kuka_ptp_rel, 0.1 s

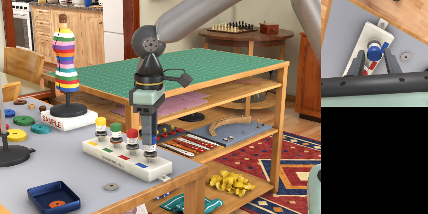R joints 2 22 23 102 -10 57 22, 514 138 96, 0 0 -100, -4 100 0, 37. Torso joints 392. Base. Camera 207 1084 465, 27 -92 -29, -96 -28 0

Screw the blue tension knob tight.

PTP_REL {A1 1.69, A2 0.30, A3 2.17, A4 0.05, A5 -1.05, A6 0.15, A7 -10.90}
